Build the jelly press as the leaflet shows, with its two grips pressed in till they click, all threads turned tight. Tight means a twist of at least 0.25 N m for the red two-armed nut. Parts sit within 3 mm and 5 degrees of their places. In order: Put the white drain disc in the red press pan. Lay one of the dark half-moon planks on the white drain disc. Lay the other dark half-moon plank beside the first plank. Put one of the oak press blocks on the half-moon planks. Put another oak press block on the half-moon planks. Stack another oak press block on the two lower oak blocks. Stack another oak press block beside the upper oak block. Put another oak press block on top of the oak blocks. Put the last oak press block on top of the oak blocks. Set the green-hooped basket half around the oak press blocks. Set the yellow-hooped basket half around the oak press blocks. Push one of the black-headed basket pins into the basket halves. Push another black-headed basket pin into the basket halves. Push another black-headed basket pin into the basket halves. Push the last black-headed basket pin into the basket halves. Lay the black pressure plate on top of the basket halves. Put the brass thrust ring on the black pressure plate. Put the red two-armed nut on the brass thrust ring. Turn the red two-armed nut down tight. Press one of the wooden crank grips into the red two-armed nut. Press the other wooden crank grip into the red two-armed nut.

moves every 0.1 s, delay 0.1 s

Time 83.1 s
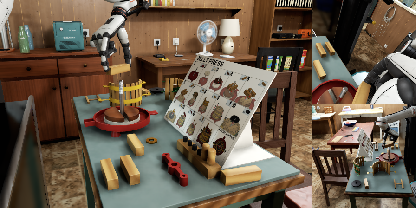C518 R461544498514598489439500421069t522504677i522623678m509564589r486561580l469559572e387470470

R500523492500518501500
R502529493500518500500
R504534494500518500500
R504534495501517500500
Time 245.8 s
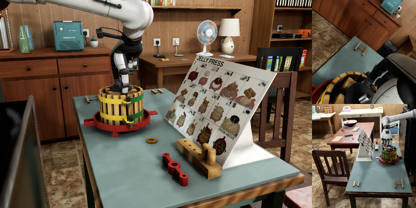C518 R466562485499600501462499593050t521518677i521614678m509564589r486561579l469560572e383483440

R499499499t501516498i501484498
Rt500505500i500495500
R499498499t500499500i500501500
R499497500t500499500i500501500
R499492500t500498500i500502500
R499486500t500498500i500502500
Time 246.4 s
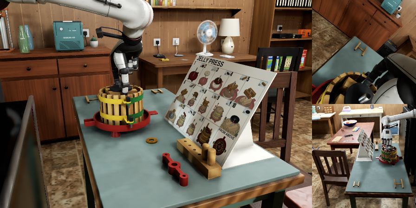C518 R466562485499600501462499593053t521516677i521617678m509564589r486561579l469560572e383483440

R499481499t500494500i500505500m500499503r500499502l500499502
R499480499t500495500m500499508r500496505l500500504
R499482500t500497500m500499508r500497508l500498505
R499486500m500500509r500499505l501497508
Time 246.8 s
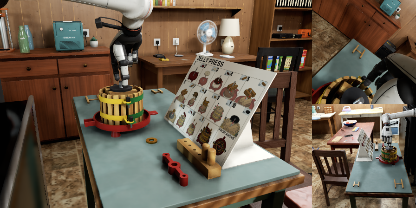C518 R466554485499600501462499593060t521510677i521621678m509563594r486558583l468559575e382482439

R499492500t500501500m500500508r500500503l501498505
Rm500499507r500500503l500500504
Rl501500502
Rm500499502r500500503l501500502
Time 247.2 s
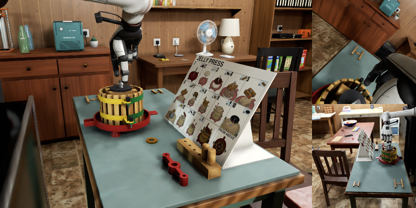C518 R466551485499600501462499593059t521511677i521622678m509562604r486557588l469557581e382482439

R501499499t500503500i500498500m500500501r500500505l501498503
R507500497500502499500t500508500i500492500
R514500495500504500500t501511496i501489495
R524501493500506500500t500512490i500489490
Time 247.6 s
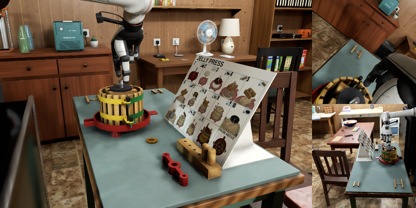C518 R468551484500600501464499593052t521516677i521617678m509562605r486557593l470555585e382483439

R533502491500508500500t501511484i502489481
R540504487500511499500t501507486i502491483
R545508482500514499500t501503491i501496491
R543514476501516499500t501506495i501496497
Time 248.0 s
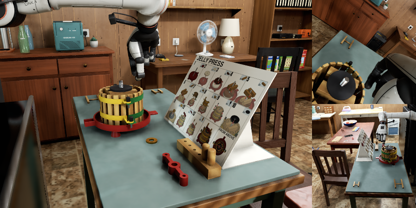C518 R484553480499600501478499597030t523530660i523601658m509562605r486557594l470555585e392494438

R538521472501518498500t501503496i500499499
R528527468500519498500
R517530468500517498500t501500497
R505533468500516498500t500500499
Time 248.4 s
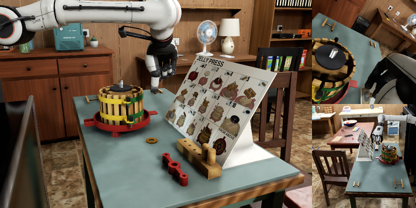C518 R498563468499600501504499600026t524533656i523600656m509562605r486557594l470555585e400506432

R495535468500515498500
R490538470500513498500
R489541475500511498500
R491541482499508498500
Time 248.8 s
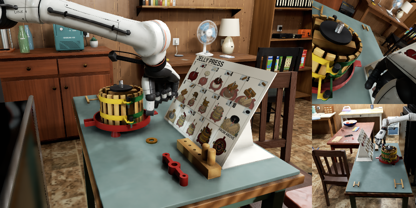C518 R497579455500600502524498597026t523533655i523600656m509562605r486557594l470555585e393495426

R494536490
R496528496500501499500
R498520499
R499510500
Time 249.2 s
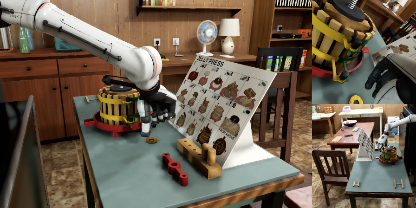C518 R495594451501600502530498595026t523533655i523600656m509562605r486557594l470555585e392494424

R499503501
hold
hold
hold
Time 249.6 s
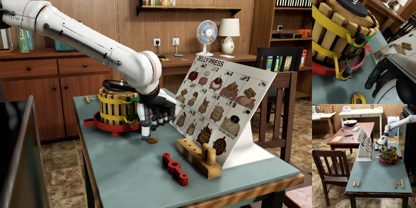C518 R495596451501600502529498596026t523533655i523600656m509562605r486557594l470555585e393495424

hold
R499499500
R499501500
R499503500
R499504500
R499504500
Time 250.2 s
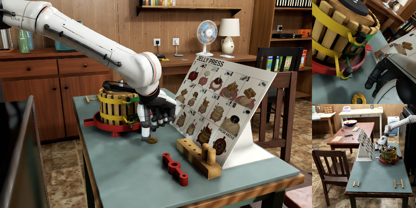C518 R495597451501600502529498596026t523533655i523600656m509562605r486557594l470555585e393495424

R499504500
R499503500499500500500
R499503500
R499504501
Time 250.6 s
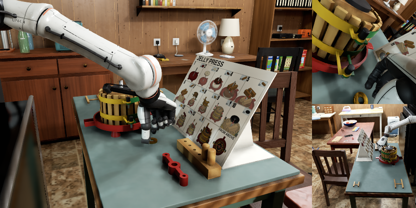C518 R495599451501600501529499596026t523533655i523600656m509562605r486557594l470555585e394496424

R499504500
R499503500
R499503500
R499504500
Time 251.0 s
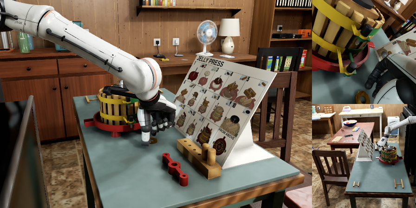C518 R495601451501600501529499596026t523533655i523600656m509562605r486557594l470555585e394497424

R499504500
R499503500
R499500500
R499499500
hold
Ri500501500
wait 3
Rt501507500i500496501
R500499500
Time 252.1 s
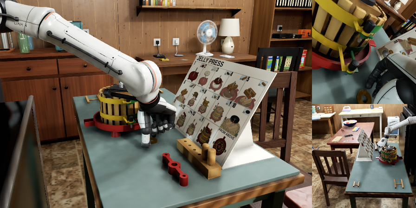C518 R495603451501600501529499596026t523533655i524600656m509562605r486557594l470555585e395498424

Ri501495500
Ri501495500
Rt499496500i500495500
R499499500i500495500
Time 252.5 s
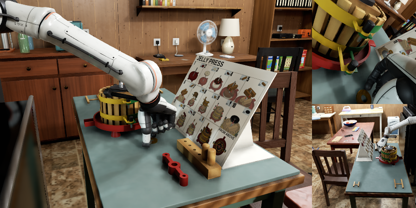C518 R495603451501600501529499596017t524540655i524596656m509562605r486557594l470555585e395498424

Rt500499499i500498499
Rt501506498i501495498m500500497r500500497l501501498
Rt501507498i501495498m500499495r500500496l501501496
Rt501506499r500500496
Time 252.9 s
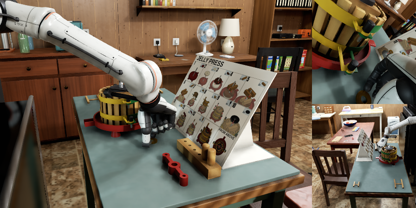C518 R495603451501600501529499596018t524538654i524592656m509562605r486557593l470555585e395498424

Rt500506499i501494498m500500495r500500496l501500496
Rt500507499i501493498m500500495r500500496l501501496
Rt500508498i501492497r500501496
Ri501491497m500500496r500501496l500501497
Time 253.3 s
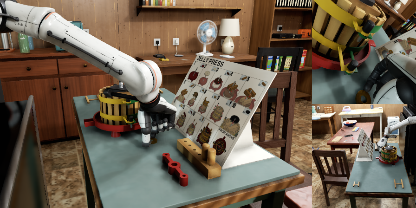C518 R495603451501600501529499596017t524539654i524592657m509561598r486557588l470556579e395498424

Rt500509497i502491496m500500496r500501496l500501497
R499496500
R499489500i502490496m500501497r499501497l500501497
R498479501500501500500t500508498i501492497m500501497r499501497
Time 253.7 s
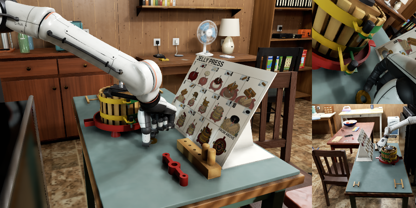C518 R495602451501600501529499596016t524539655i525592657m509561593r486558583l470558575e395498424

R496469504i501492497m500501497l500501498
R493462508500502500500t500509497m500502498r500502498
R489455512500504500500l500501499
R486452515500505500500i501491496r500502499
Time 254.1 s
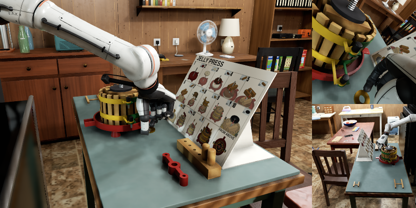C518 R494590453501600501531499595016t524539655i525591656m509563590r486559580l469559573e390491425

R485451518500505500500
R484453519500505501500
R482454521500506501500
R480457523500507501500
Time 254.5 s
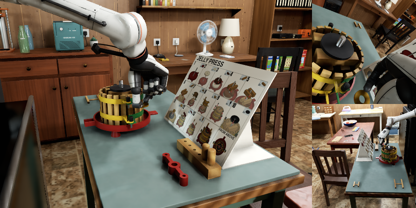C518 R488570460502600501539498592017t524539655i524591656m509564589r486561580l469560572e379479429

R477459527500507500500
R474467529500508500500
R471478533500510501500
R472490532500509501500
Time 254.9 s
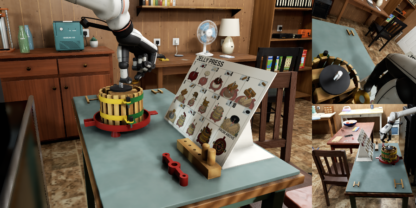C518 R478553471502600501549498587017t524539655i524591656m509564589r486561580l469560572e364469433

R476501527500507500500
R481507521501506500500
R487507514501504500500
R492504508500503500500
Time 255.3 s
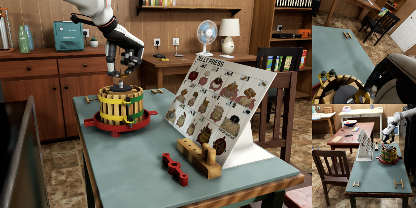C518 R468552483502600501560499580017t524539655i524591656m509564589r486561580l469560572e353463435

hold
Rt500507497i501494497
Rt500504498i500496498
hold
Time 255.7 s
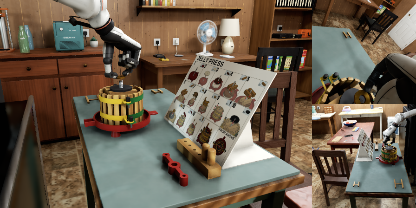C518 R466554486501600500562499578017t524539655i524591656m509564589r486561580l469560572e351463436

R500500500500500501500
R501501499500500503500m500500501
R501503498499500504500
R501504498499500504500
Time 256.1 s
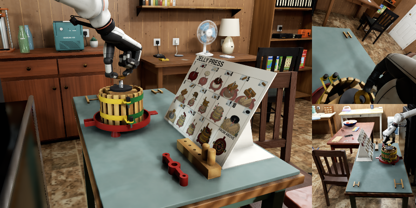C518 R467554486499600500562500579017t524539655i524591656m509564589r486561580l469560572e352463436

R501504499500500503500
R500504499
R499504499
R499504500
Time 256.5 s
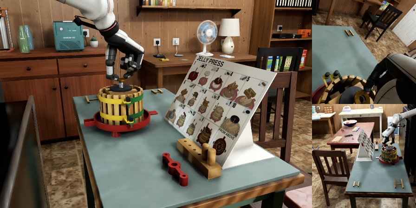C518 R467556485495600500562503579017t524539655i524591656m509564590r486561580l469560572e356465437

R499503500
hold
R499499499
hold
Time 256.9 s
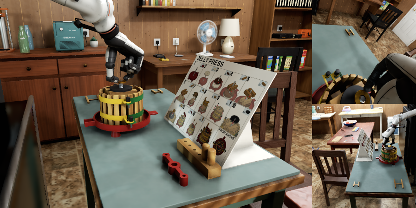C518 R467558485495600500562503579017t524539655i524591656m509564590r486561580l469560572e356465437

hold
R499505499
R499511499
R499512499
R499508500
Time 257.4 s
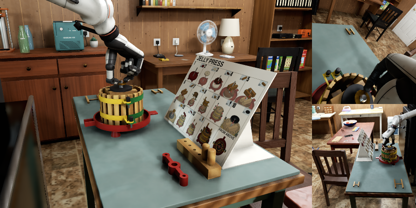C518 R467561485495600500562503579017t524539655i524591656m509564590r486561580l469560572e357465437

hold
hold
hold
R499500499
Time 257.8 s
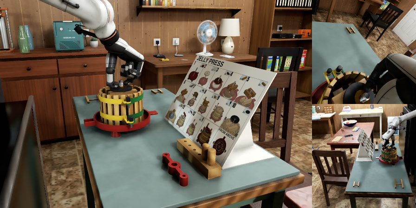C518 R467563485495600500562503579017t524539655i524591656m509564590r486561580l469560572e357465437

R499501499499500500500
R499499500500500500500
R499499500t501505498i501496499
R499499499m500500499
hold
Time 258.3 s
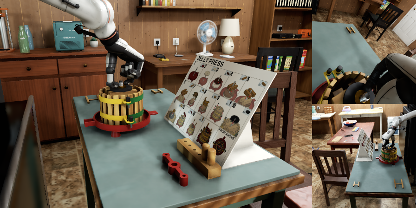C518 R467563485495600500562503579017t524539655i525591656m509564590r486561580l469560572e357465437

Rt500505498
hold
Rt500504499i500497499
R499499499499500500500t500502500i500499500
R499498499t500499500i500501500
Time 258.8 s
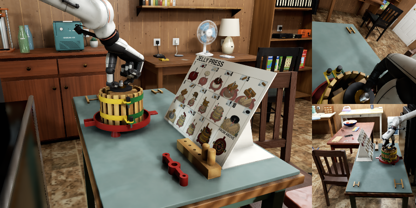C518 R467563485495600500562503578017t524539654i525591656m509564589r486561580l469560572e357465437

Rt500498500
R499497500t500497500i500502500
R499491500t499494500i499507500m500499505r500498503l500499502
R499483500i499507500m500498510r500495505l501497507
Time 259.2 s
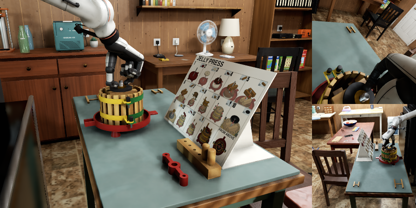C518 R467562485495600499562504578020t524537655i525593657m509564589r486561580l469560572e357465437

R499476500m500497511r500498509l501498505
R499472500t500499500m500499510r500499505l501498507
R500475500m500500506r500500503l501499506
R500482499m500501504r500500503
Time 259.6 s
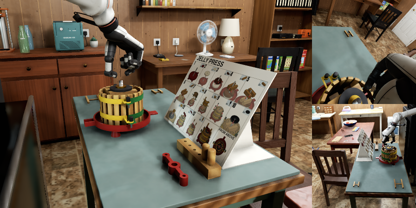C518 R467552485496600499562503578026t523533655i524599657m509561602r486557588l469557580e355464437

R499491499r500500503
Rr500500503l501500502
R499499500m500500501r500500503
Rr500500503
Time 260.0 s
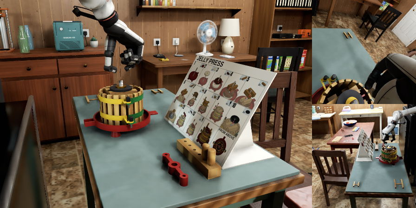C518 R467549485495600499562504578026t524533655i524599657m509562605r486557591l470556584e354464436

Ri500501500
R499499499t500498504i499505506
Rt500487516i497519518
Rt499469522i497536520
Rt502460516i499540511
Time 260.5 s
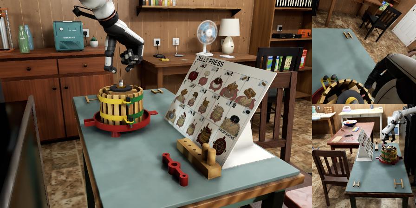C518 R467548485495600499562504578034t524529660i522607665m509562606r486557593l470556585e354464436

Rt500467505i501524503
Rt498483499i501510499
Rt497492498i501504499
hold
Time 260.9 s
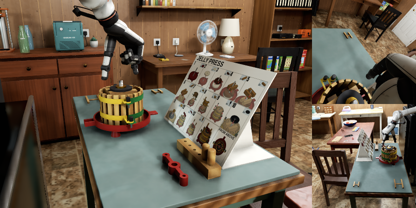C518 R467548485495600499562504578095t523488676i521646677m509562606r486557593l470556585e354464436

Ri500506498
hold
hold
R502500495500501500500t500509502i500498501
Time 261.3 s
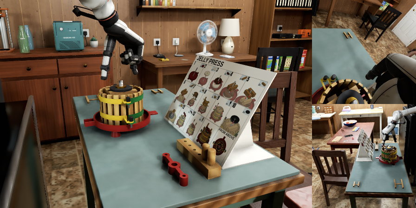C518 R467548485495600499562504578097t521485675i522645677m509562606r486557593l470556585e354464436

R504502490500502500500t500514502i500492501
R507503485501503499500t500517501i500488500
R509504481501504499500t500512500i500489500
R510506477500504499500t500510500i500490500
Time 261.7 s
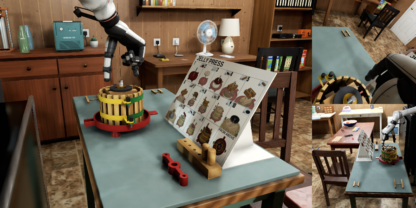C518 R469549482496600500564503577080t522498677i522636679m509562606r486557593l470556585e355464436

R512507474500504499500t500512500i500488500
R514508472500505499500t500513500i500489500
R516509468500506499500t500511500i500489500
R516510467500506499500t500510500i500488500
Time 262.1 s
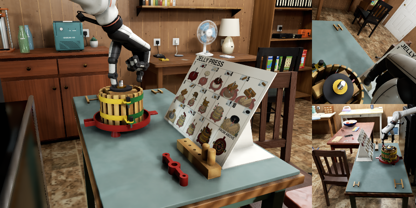C518 R475553471496600500569502572058t522513677i522622678m509562606r486557593l470556585e357465433

R516510467500506499500t500509500i500489500
R516510468500506498500t500509500i500488500
R516512467499506498500t500509500i500495500
R516513467499506499500t500502500i500495500
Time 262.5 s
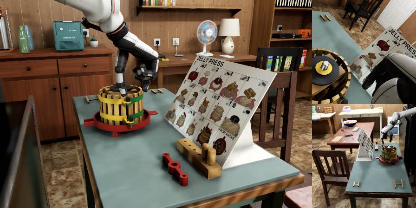C518 R483558457498600501575501566039t522524677i522608678m509562606r486557593l470556585e362467430

R516513468500506499500t500503500i500497500
R516513468500506498500t500501500
R515514469499506498500t500507499i500492499m500500497r500500498l500500498
R515514469499506498500t500502500i500498500m499500500r499500500l500499500
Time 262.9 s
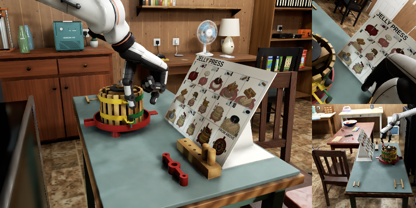C518 R490564442499600501581500559032t522529677i522603678m509562606r486557593l470556585e368471426

R515515469500506498500i499500500m500500501r500500501
R516516469500506498500m500500502l500500501
R515516470499506499500
R515516470499506499500
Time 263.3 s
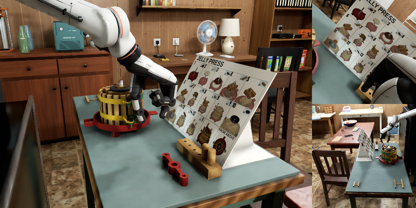C518 R498571429501600501586499551029t522531677i521602678m509562605r486557594l470555585e374475421

R514516470500506498500
R514517472500505498500
R513517473499505498500
R512515476499505498500
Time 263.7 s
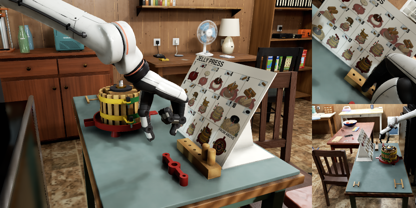C518 R504579416502600501590498544029t522531677i521602678m509562605r486557594l470556585e380481417

R510512479499504498500
R508510484500503499500
R506509487500503499500
R504506489
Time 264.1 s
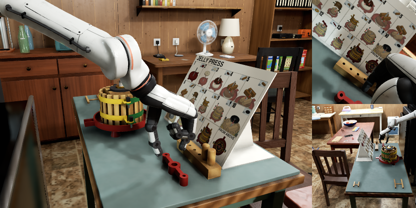C518 R510585406503600501592497538029t522531677i521602678m509562605r486557594l470556585e385487413

R503504492499501499500
hold
hold
hold
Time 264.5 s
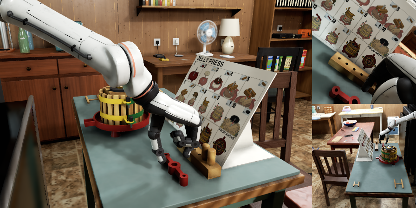C518 R511588403503600501593497537029t522531677i521602678m509562605r486557594l470556585e386489411

hold
hold
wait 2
R498504501
R498510501
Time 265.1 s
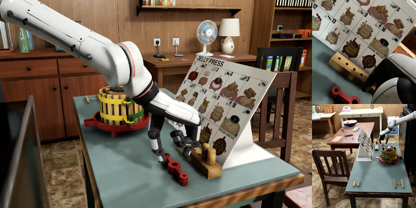C518 R511588403504600500593496537029t522531677i521602678m509562605r486557594l470556585e386489412

R498515501
R499515501
R499513501
R499508500
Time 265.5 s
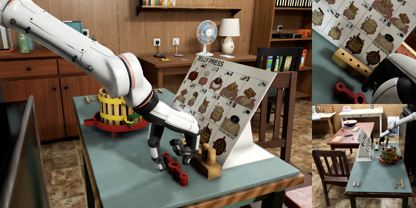C518 R511594403503600500593497537029t522531677i521602678m509562605r486557594l470556585e388491411

R498504500
hold
hold
hold
Rt500506500i500494500
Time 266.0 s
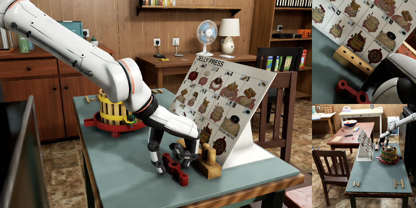C518 R511596403504600500593496537029t522531677i521602678m509562605r486557594l470556585e388492411

hold
Rt500506500i500494500
Rt500505500i500494500
Rt500504500i500494500
